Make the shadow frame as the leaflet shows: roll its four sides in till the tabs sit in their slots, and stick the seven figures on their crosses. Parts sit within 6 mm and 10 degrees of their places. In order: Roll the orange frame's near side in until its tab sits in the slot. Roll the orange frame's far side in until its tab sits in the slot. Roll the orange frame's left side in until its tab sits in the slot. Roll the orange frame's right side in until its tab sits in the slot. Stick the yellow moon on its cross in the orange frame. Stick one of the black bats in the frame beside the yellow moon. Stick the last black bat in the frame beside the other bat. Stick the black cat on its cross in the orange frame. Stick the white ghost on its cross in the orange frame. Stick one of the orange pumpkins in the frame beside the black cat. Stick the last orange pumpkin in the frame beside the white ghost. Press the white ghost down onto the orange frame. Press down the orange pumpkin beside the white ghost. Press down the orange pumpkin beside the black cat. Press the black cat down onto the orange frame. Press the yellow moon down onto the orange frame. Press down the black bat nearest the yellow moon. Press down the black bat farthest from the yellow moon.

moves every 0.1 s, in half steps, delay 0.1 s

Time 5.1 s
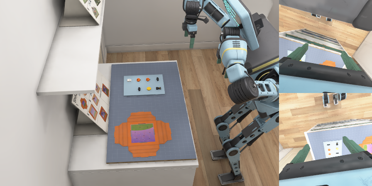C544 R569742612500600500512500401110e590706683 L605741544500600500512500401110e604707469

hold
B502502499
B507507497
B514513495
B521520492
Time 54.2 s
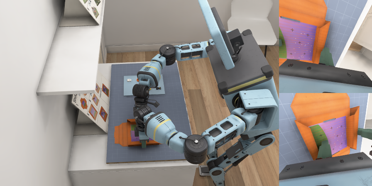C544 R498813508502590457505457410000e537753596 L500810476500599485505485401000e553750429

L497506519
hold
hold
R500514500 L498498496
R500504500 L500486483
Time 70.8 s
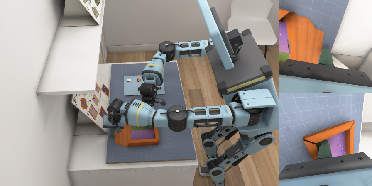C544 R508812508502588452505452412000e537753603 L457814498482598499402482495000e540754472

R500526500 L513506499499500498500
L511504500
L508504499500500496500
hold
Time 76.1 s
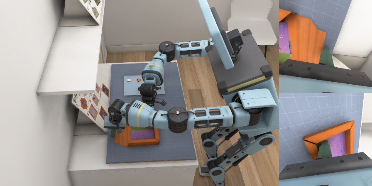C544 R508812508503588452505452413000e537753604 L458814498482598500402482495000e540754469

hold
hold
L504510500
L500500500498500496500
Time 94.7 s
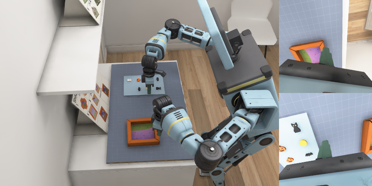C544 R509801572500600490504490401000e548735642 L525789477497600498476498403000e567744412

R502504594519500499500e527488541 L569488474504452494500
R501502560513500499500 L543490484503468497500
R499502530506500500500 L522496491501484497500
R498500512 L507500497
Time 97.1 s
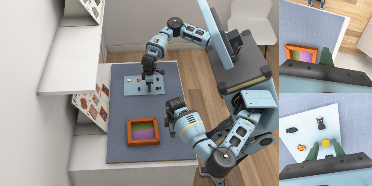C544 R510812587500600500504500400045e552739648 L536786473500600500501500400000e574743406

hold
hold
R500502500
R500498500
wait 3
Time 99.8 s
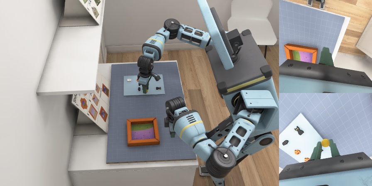C544 R502801564501600500447501415027e541733625 L536786473500600500501500400000e574743406

R458500375499596503500e474502368
R460504376499594503500e486504365
R465508393498582501500
R472510414498566501500
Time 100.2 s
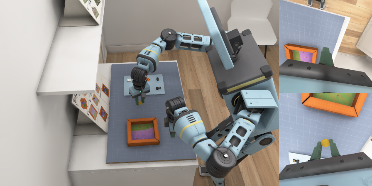C544 R493801538500600500405500468027e537735597 L536786473500600500501500400000e575743406

R481510447501542502500
R489506474501522502500
hold
hold
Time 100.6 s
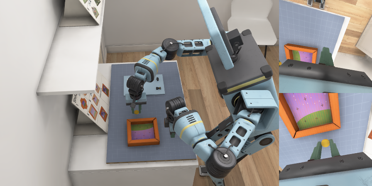C544 R490802528500600500400500495027e538737587 L536786473500600500501500400000e575743406

hold
R500500500
hold
B500503500
B500509500
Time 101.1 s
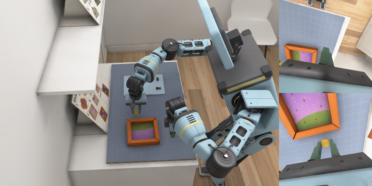C544 R490802528500600500400500495027e538737586 L536786473500600500501500400000e575743406

B500517501
B500523501
B500528501
L499500498 B500531501
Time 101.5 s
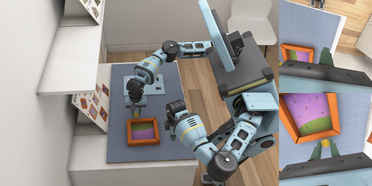C544 R490802520500600500400500495027e538737577 L536786465500600500502500400000e575743397

B500534501
B499535501
B499534501
B500532501
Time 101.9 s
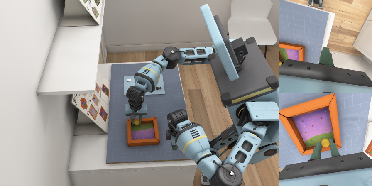C544 R490802505500600500400500495027e539737562 L537786450500600500502500400000e576743382

L499500503500498500500 B500529501
B500524501
L501500502500500500500 B500518500
B500512500
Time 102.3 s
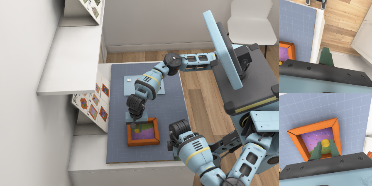C544 R491802492500600500400500494027e539737551 L537787438500600500503500400000e577743371

B500506500
hold
hold
L500500500
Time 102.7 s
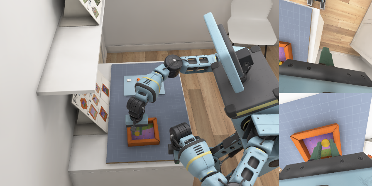C544 R491802491500600500400500494027e539737550 L538786436500600500503500400000e577743370

hold
hold
hold
hold
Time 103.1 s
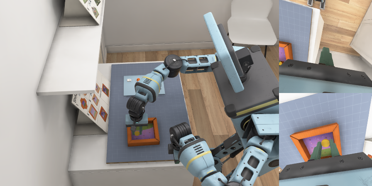C544 R491802491500600500400500494027e539737550 L538786436500600500503500400000e577743370

R499512498
R498526494500498500500
R500540494
R498546496
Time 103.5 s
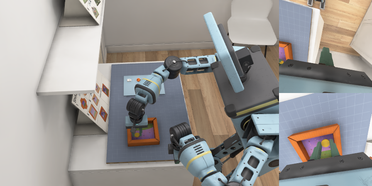C544 R491807490500600500400500494027e539740548 L538786436500600500503500400000e577743369

R500538500
R501524502
R500510500
R500504500
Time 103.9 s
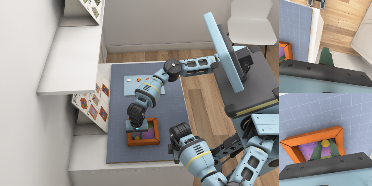C544 R491813490500600500400500494027e539743548 L538786436500600500503500400000e577743369

hold
hold
R500504500500500500510
R500504500500500500504
R500484500
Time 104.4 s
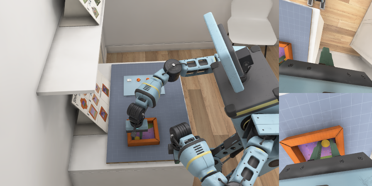C544 R491813490500600500400500494037e539743548 L538786436500600500503500400000e577743369

R500448500
R499438518
R501460549
R501484582
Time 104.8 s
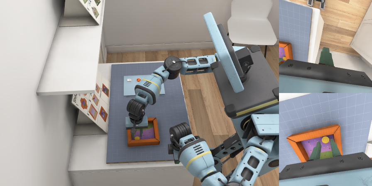C544 R491804492500600500400500493031e538737554 L538786435500600500503500400000e577743369

R501488608499502498500
R501488618
R504488621e512480609
R504492621e521480604
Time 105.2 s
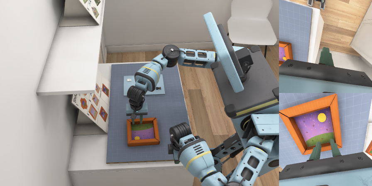C544 R491801515500600500400500494031e539733577 L538786436500600500503500400000e577743369

R502492622
R502492620500502500500
R504500621
R502500622
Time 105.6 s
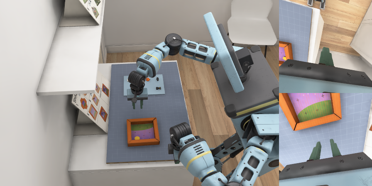C544 R493800541500600499400500495031e546732598 L538786436500600500503500400000e577743369

R502502622
R502502622502502499500e541502570
R502504622e544500564
R502506611
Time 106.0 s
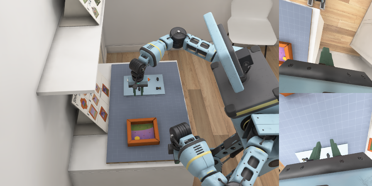C544 R494800568500600500400500496031e555732614 L538786436500600500503500400000e577743369

R502508594
R501506566
R501502539
R500500517
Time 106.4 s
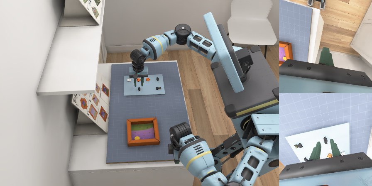C544 R494802586500600500400500496031e561734621 L538786436500600500503500400000e577743369

R500500504
hold
hold
hold
R500530496500502500503
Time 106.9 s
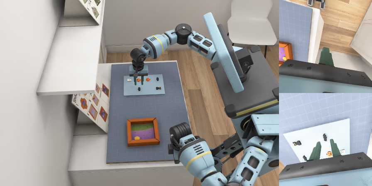C544 R494801587500600500400500496031e561735622 L538786436500600500503500400000e577743369

R501558491
R500554494
R499530498
hold
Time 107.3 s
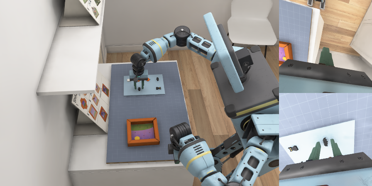C544 R494811586500600500400500497034e560739621 L538786436500600500503500400000e577743369

hold
hold
hold
R500500500500500500477
